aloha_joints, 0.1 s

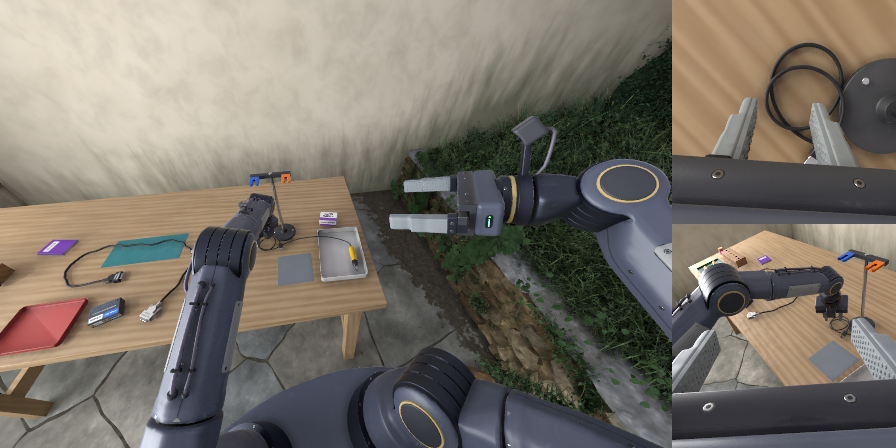R joints -24 -41 -20 112 24 63 130, 285 -216 491, 59 75 -30, 75 -65 -14, 110. L joints -27 75 -32 48 -3 55 52, 689 77 54, 25 17 -95, 56 -83 0, 44. Torso joints 505. Camera 50 -26 722, 68 -21 -71, -30 -96 0
[-0.473, 1.303, -0.556, 0.836, -0.046, 0.959, 0.907, 0.40, -0.422, -0.723, -0.343, 1.952, 0.420, 1.107, 2.270, 1.00, 0.505]

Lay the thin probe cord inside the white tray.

[-0.465, 1.308, -0.555, 0.840, -0.046, 0.948, 0.904, 0.33, -0.422, -0.722, -0.343, 1.952, 0.420, 1.106, 2.270, 1.00, 0.505]
